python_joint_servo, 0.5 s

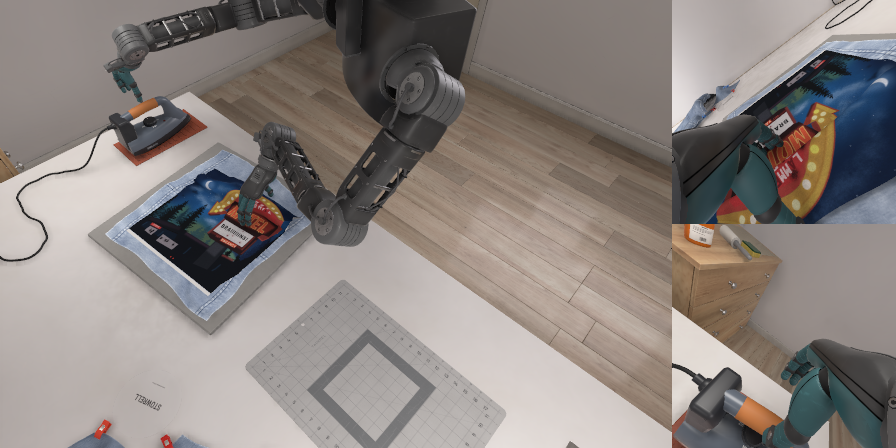R joints 52 51 -51 79 30 -89 81, 626 -483 184, -3 0 -100, 45 -89 -1, 66, tips 15 7 124, 21 88 126, 4 88 125, -12 88 122. L joints 35 10 -86 99 1 -109 112, 368 -32 25, 2 2 -100, -85 -53 -2, 96, tips 17 17 120, 21 -105 124, 4 -113 125, -13 -105 122. Torso joints 453. Base. Camera 466 851 986, -23 -59 -77, -93 36 1
right.servo_j([0.915, 0.888, -0.892, 1.372, 0.523, -1.552, 1.421])
right.gripper.move(0.066)
right.move_thumb(0.015, 0.007, 0.124)
right.move_index(0.021, 0.088, 0.126)
right.move_middle(0.004, 0.088, 0.125)
right.move_ring(-0.012, 0.088, 0.122)
left.servo_j([0.614, 0.170, -1.503, 1.730, 0.013, -1.898, 1.947])
left.gripper.move(0.096)
left.move_thumb(0.017, 0.017, 0.120)
left.move_index(0.021, -0.105, 0.124)
left.move_middle(0.004, -0.113, 0.125)
left.move_ring(-0.013, -0.105, 0.122)
torso.move(0.453)
base.move(0.000, 0.000, 0.000)

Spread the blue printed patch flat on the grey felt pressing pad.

right.servo_j([0.914, 0.889, -0.892, 1.374, 0.524, -1.553, 1.422])
right.move_thumb(0.015, 0.006, 0.124)
right.move_index(0.021, 0.087, 0.125)
left.servo_j([0.608, 0.168, -1.506, 1.722, 0.011, -1.891, 1.951])
left.gripper.move(0.094)
left.move_thumb(0.014, 0.010, 0.124)
left.move_middle(0.004, -0.107, 0.125)
left.move_ring(-0.012, -0.106, 0.122)
